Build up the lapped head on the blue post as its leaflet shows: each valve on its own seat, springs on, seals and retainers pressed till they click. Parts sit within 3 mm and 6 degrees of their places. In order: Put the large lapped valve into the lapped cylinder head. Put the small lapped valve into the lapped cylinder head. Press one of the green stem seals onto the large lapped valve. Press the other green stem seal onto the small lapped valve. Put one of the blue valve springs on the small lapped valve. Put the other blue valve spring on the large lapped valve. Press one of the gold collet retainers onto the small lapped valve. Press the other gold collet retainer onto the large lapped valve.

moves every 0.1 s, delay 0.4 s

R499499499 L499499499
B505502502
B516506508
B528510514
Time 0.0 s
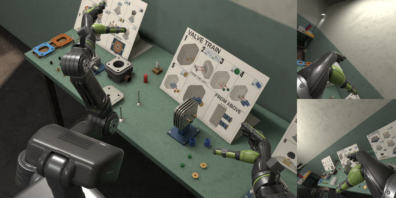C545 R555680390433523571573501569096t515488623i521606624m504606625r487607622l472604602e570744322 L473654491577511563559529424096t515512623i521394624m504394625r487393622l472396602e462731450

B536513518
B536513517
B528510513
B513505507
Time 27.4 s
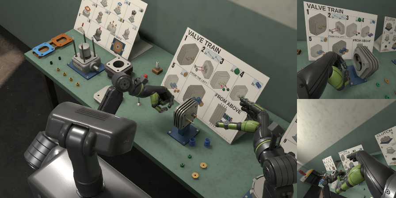C545 R559680413429523566568501573096t515488623i521606624m504606625r487607622l472604602e579744346 L520755486553571454436499424002t517466606i518442607m506457571r490460563l479461557e440770447

L475504508500481501500
L475504508500481501500
L476505508500481502500i500501500
L476505508501481502500
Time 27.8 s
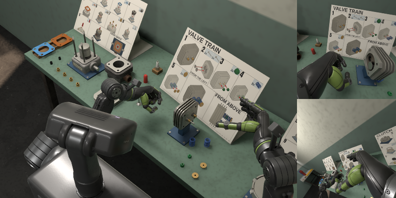C545 R559680413429523566568501573096t515488623i521606624m504606625r487607622l472604602e579744346 L510757491562573472461498408008t517470606i518436608m506457574r490460565l479461559e434775442

L477506509501481502500
L477506509500481502500
L479507510500481502500
L480508512500481502500
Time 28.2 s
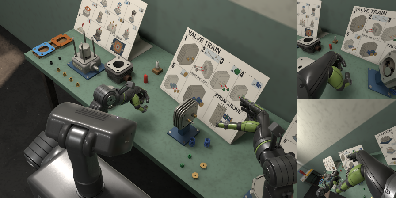C545 R559680413429523566568501573096t515488623i521606624m504606625r487607622l472604602e579744346 L501759495566574488485497401008t517470606i518436608m506457574r490460566l479461559e430778436

L483509513500480502500e497501497
L486510515500480502500e496499501
L489511518501481502500
L494511519501483502500
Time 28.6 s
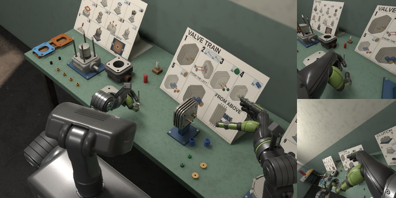C545 R559680413429523566568501573096t515488623i521606624m504606625r487607622l472604602e579744346 L490763501564576509517498401008t517470606i518437608m506457574r490460566l479461559e429780431

L499509517500486501500e509498506
L501506513500490501500e505497508
L500503507
hold
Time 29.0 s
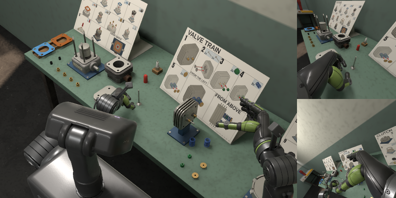C545 R559680413429523566568501573096t515488623i521606624m504606625r487607622l472604602e579744346 L483767508556578527545499410008t517470606i518437608m506457574r490460566l479461559e429781430

hold
hold
L506505503
L512511507
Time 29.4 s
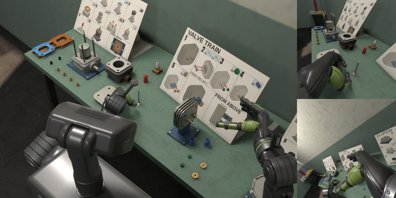C545 R560680413429523566568501573096t515488623i521606624m504606625r487607622l472604602e579744346 L483771514550579535557500418008t517470606i518437608m506457574r490460566l479461559e432780432

L514513508e502498504
L513511508e500497506
L510507507e500497507
L508503505e500497507
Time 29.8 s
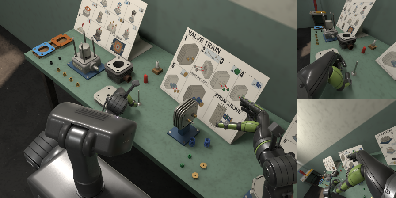C545 R559680413429523566568501573096t515488623i521606624m504606625r487607622l472604602e579744346 L485773515550579535557500418008t517470606i518437608m506457574r490460566l479461559e433780432

Le499498505
hold
hold
Lt500495500i500505500
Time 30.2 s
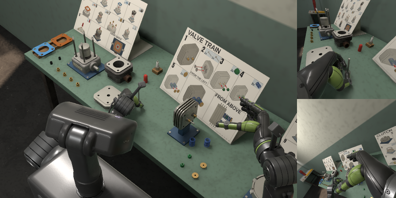C545 R560680413429523566568501573096t515488623i521606624m504606625r487607622l472604602e579744346 L490777518550579535557500418008t517470606i518437608m506457574r490460566l479461559e434779434

hold
Li500505500
Li500505500
Lt500499500i500505500
Lt500498500i500505500
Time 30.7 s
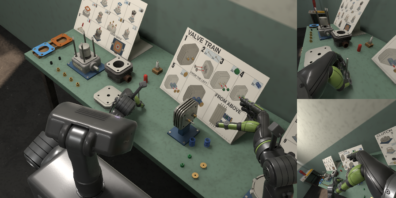C545 R559680413429523566568501573096t515488623i521606624m504606625r487607622l472604602e579744346 L491777519550579535557500418007t517469606i518438608m506457574r490460566l479461559e434778435

Lt500497500i500505500
Lt500499500i500501500
Lt501499499i501502498
Lt501498498i501503497m500500497r500500497l500500497
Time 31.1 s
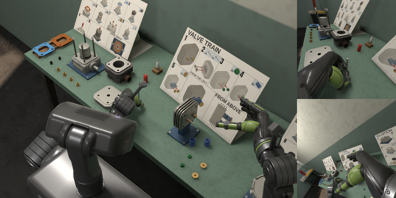C545 R559680413429523566568501573096t515488623i521606624m504606625r487607622l472604602e579744346 L491777519550579535557500418000t517465606i519444608m506457574r490460566l479461559e434778435

Lt501497498i501505498
L500499500499499501500m500500497r500500497
L500498500498499503500m500500497r500500497l501499498
L501498500498500504500t500496498m500500497l501499498
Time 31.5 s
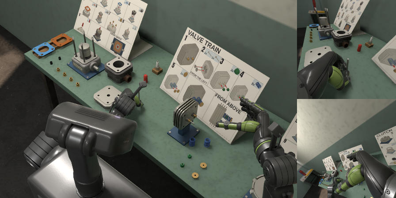C545 R559680413429523566568501573096t515488623i521606624m504606625r487607622l472604602e579744346 L491777519550579535557500418000t517464607i519446609m507457574r490460566l479461559e434778435

L500499500498500504500m500500497r500500497l500499498
L500499501497500504500t500495498m500500497r499499498l500500498
L500498501497500504500r499499498l500500498
L500498500497500504500
